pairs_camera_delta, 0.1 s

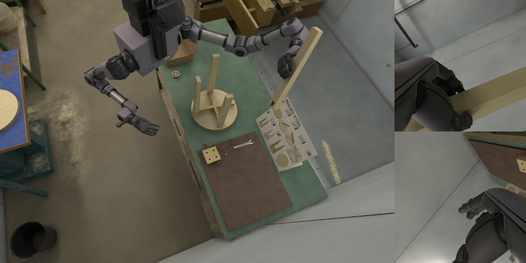R -278 -28 1268, 53 -6 -85, 65 67 36, 96, tips 15 -12 123, 26 105 124, 5 106 125, -16 106 122, -40 102 103. L 429 -259 1076, 16 97 -19, 96 -11 24, 26, tips 15 -28 124, 23 -70 124, 5 -69 125, -13 -67 122, -32 -65 109. Base. Camera 2409, 5 -40 -92

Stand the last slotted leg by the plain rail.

R: position x=+0 y=+0 z=+0 thumb thumb_x=+0 thumb_y=+0 thumb_z=+0 ring ring_x=+0 ring_y=+0 ring_z=+0 | L: position x=+0 y=+0 z=-1 grip=-15 thumb thumb_x=+2 thumb_y=-33 thumb_z=-14 index index_x=-1 index_y=+16 index_z=-5 middle middle_x=+0 middle_y=+11 middle_z=-4 ring ring_x=+1 ring_y=+6 ring_z=-2 little little_x=+0 little_y=+0 little_z=+0 | base forward=-35 left=+26 turn_left=+0.1
